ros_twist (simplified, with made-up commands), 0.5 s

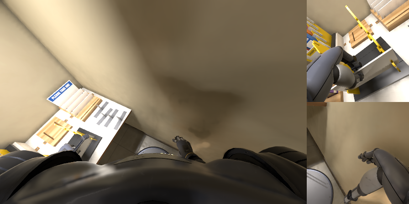R 174 -142 899, -6 11 -99, 100 8 -5, 96, tips 15 -12 123, 21 106 124, 4 106 125, -13 107 122, -28 104 102. L 176 443 927, 2 8 -100, -39 -92 -8, 0, tips 15 -37 124, 23 -51 125, 6 -51 125, -10 -43 55, -22 -42 51. Base. Camera 116 -1 1585, 50 -1 -87, -2 -100 0

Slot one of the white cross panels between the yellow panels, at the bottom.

right_twist: {linear: {x: 0.000, y: 0.000, z: 0.000}, angular: {x: 0.00, y: 0.00, z: 0.00}}
right_gripper: {position: 0.096}
right_thumb: {thumb_x: 0.000, thumb_y: 0.000, thumb_z: 0.000}
right_index: {index_x: 0.000, index_y: 0.000, index_z: 0.000}
right_middle: {middle_x: 0.000, middle_y: 0.000, middle_z: 0.000}
right_ring: {ring_x: 0.000, ring_y: 0.000, ring_z: 0.000}
right_little: {little_x: 0.000, little_y: 0.000, little_z: 0.000}
left_twist: {linear: {x: 0.000, y: 0.000, z: -0.061}, angular: {x: 0.00, y: 0.00, z: 0.00}}
left_gripper: {position: 0.000}
left_thumb: {thumb_x: 0.000, thumb_y: 0.000, thumb_z: 0.000}
left_index: {index_x: 0.000, index_y: 0.000, index_z: 0.000}
left_middle: {middle_x: 0.000, middle_y: 0.000, middle_z: 0.000}
left_ring: {ring_x: 0.000, ring_y: 0.000, ring_z: 0.000}
left_little: {little_x: 0.000, little_y: 0.000, little_z: 0.000}
cmd_vel: {linear: {x: 0.000, y: 0.000}, angular: {z: 0.000}}
